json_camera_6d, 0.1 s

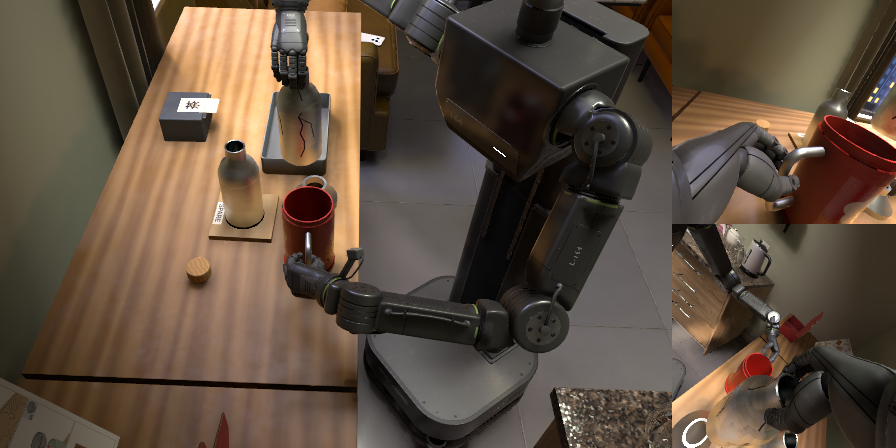R -70 -278 1064, -2 68 74, 3 74 -67, 35, tips 13 17 105, 18 64 105, 3 64 106, -10 58 102, -23 59 92. L -57 67 1088, 1 -31 95, 100 3 0, 12, tips 13 -27 104, 18 -52 105, 3 -51 105, -11 -52 102, -23 -54 91. Base. Camera 964, 2 -67 -74
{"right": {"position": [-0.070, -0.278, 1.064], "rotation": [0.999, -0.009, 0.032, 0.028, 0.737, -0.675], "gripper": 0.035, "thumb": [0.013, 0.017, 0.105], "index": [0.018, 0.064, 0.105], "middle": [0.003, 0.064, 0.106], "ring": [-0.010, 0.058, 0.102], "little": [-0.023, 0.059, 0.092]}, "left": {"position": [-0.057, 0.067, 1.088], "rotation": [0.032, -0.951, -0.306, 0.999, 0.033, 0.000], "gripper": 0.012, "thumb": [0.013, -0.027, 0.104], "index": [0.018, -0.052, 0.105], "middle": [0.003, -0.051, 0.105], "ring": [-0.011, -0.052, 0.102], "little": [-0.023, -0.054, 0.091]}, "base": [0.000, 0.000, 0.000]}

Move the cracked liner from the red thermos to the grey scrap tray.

{"right": {"position": [-0.077, -0.302, 1.129], "rotation": [0.996, 0.079, -0.045, -0.089, 0.739, -0.668], "gripper": 0.020, "thumb": [0.014, 0.038, 0.099], "index": [0.017, 0.052, 0.103], "middle": [0.004, 0.054, 0.103], "ring": [-0.010, 0.058, 0.102], "little": [-0.023, 0.059, 0.092]}, "left": {"position": [-0.057, 0.067, 1.088], "rotation": [0.032, -0.951, -0.307, 0.999, 0.033, 0.000], "gripper": 0.012, "thumb": [0.013, -0.027, 0.104], "index": [0.018, -0.051, 0.105], "middle": [0.003, -0.052, 0.105], "ring": [-0.011, -0.052, 0.102], "little": [-0.024, -0.053, 0.091]}, "base": [0.000, 0.000, 0.000]}
